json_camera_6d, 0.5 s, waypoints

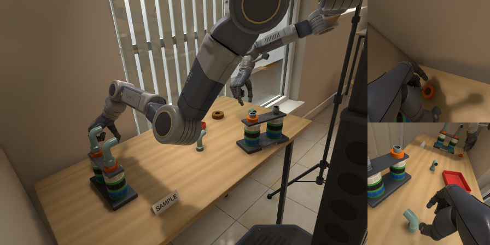R 280 -96 1061, 28 94 18, -83 33 -46, 21, tips 14 21 124, 15 72 126, 6 43 74, -10 40 66, -22 39 59. L -294 75 897, 10 83 54, 99 -10 -3, 43, tips 15 -7 120, 15 -86 120, 6 -43 74, -10 -40 66, -21 -39 60. Base. Camera 534, -9 -88 -46
{"right": {"position": [0.280, -0.096, 1.061], "rotation": [0.492, 0.023, -0.870, -0.825, 0.330, -0.458], "gripper": 0.021, "thumb": [0.014, 0.021, 0.124], "index": [0.015, 0.072, 0.126], "middle": [0.006, 0.043, 0.074], "ring": [-0.010, 0.040, 0.066], "little": [-0.022, 0.039, 0.059]}, "left": {"position": [-0.294, 0.075, 0.897], "rotation": [-0.027, -0.542, 0.840, 0.995, -0.098, -0.031], "gripper": 0.043, "thumb": [0.015, -0.007, 0.120], "index": [0.015, -0.086, 0.120], "middle": [0.006, -0.043, 0.074], "ring": [-0.010, -0.040, 0.066], "little": [-0.021, -0.039, 0.060]}, "base": [0.000, 0.000, 0.000]}

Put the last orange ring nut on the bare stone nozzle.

{"right": {"position": [0.283, -0.094, 1.083], "rotation": [0.447, 0.023, -0.894, -0.853, 0.314, -0.418], "gripper": 0.021, "thumb": [0.015, 0.021, 0.124], "index": [0.015, 0.072, 0.126], "middle": [0.006, 0.044, 0.074], "ring": [-0.010, 0.041, 0.066], "little": [-0.021, 0.039, 0.060]}, "left": {"position": [-0.328, 0.109, 0.879], "rotation": [-0.181, -0.443, 0.878, 0.979, -0.164, 0.119], "gripper": 0.043, "thumb": [0.015, -0.008, 0.119], "index": [0.015, -0.086, 0.120], "middle": [0.006, -0.043, 0.074], "ring": [-0.010, -0.040, 0.066], "little": [-0.021, -0.039, 0.060]}, "base": [0.000, 0.000, 0.000]}
